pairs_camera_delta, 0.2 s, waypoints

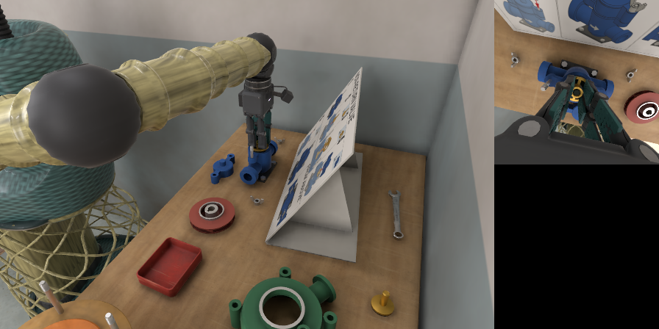R 33 -70 898, 4 81 58, -42 54 -73, 17. Camera 569, -4 -82 -58

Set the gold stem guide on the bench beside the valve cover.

position x=-2 y=-21 z=-14 grip=-17
